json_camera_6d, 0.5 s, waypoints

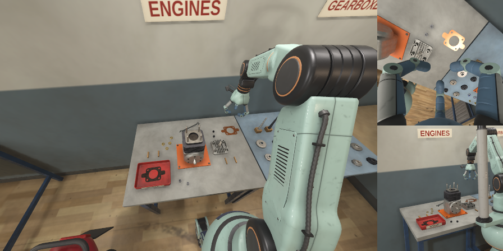R 264 -74 726, -1 65 76, 99 -9 9, 42, tips 0 -29 133, 25 14 133, -25 14 132. Base. Head -8 50. Camera 744, 0 -64 -77
{"arm": {"position": [0.264, -0.074, 0.726], "rotation": [-0.121, -0.755, 0.645, 0.993, -0.086, 0.085], "gripper": 0.042, "thumb": [0.000, -0.029, 0.133], "index": [0.025, 0.014, 0.133], "middle": [-0.025, 0.014, 0.132]}, "base": [0.000, 0.000, 0.000], "head": [-0.140, 0.871]}

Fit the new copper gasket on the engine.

{"arm": {"position": [0.346, -0.046, 0.839], "rotation": [-0.121, -0.759, 0.640, 0.993, -0.092, 0.078], "gripper": 0.042, "thumb": [0.000, -0.029, 0.133], "index": [0.025, 0.015, 0.133], "middle": [-0.025, 0.014, 0.132]}, "base": [0.000, 0.000, 0.000], "head": [-0.139, 0.871]}
